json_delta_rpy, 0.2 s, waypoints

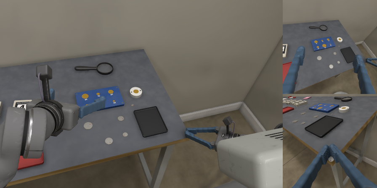R 443 -186 18, 67 64 -37, 69 -73 0, 0. L 452 235 344, 71 -42 -56, -49 -87 5, 124. Camera -3 270 854, 61 -30 -73, -34 -93 10

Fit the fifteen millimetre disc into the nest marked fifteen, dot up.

{"right": {"position": {"x": -0.1, "y": -0.1, "z": 1.5}, "grip": 0.17}, "left": {"position": {"x": 0.0, "y": -0.1, "z": 0.1}}}
